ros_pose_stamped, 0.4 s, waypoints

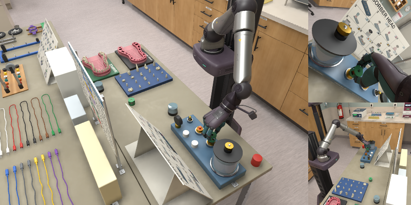R 358 522 100, 7 -8 -99, 98 19 6, 22, tips 16 26 124, 23 65 125, 6 63 125, -10 43 56, -22 42 51. Base. Camera 792 1080 923, -23 -70 -67, -94 35 -5
pose: {position: {x: 0.3575, y: 0.5224, z: 0.1004}, orientation: {x: 0.636, y: 0.770, z: -0.008, w: 0.053}}
gripper: {position: 0.0224}
thumb: {thumb_x: 0.0155, thumb_y: 0.0262, thumb_z: 0.1242}
index: {index_x: 0.0235, index_y: 0.0646, index_z: 0.1253}
middle: {middle_x: 0.0063, middle_y: 0.0627, middle_z: 0.1246}
ring: {ring_x: -0.0103, ring_y: 0.0427, ring_z: 0.0563}
little: {little_x: -0.0221, little_y: 0.0419, little_z: 0.0509}
base: {forward: 0.0000, left: 0.0000, turn_left: 0.000}

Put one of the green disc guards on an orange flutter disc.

pose: {position: {x: 0.3570, y: 0.5228, z: 0.0897}, orientation: {x: 0.636, y: 0.770, z: -0.008, w: 0.052}}
gripper: {position: 0.0071}
thumb: {thumb_x: 0.0166, thumb_y: 0.0318, thumb_z: 0.1229}
index: {index_x: 0.0224, index_y: 0.0595, index_z: 0.1241}
middle: {middle_x: 0.0066, middle_y: 0.0622, middle_z: 0.1243}
ring: {ring_x: -0.0106, ring_y: 0.0421, ring_z: 0.0571}
little: {little_x: -0.0218, little_y: 0.0419, little_z: 0.0508}
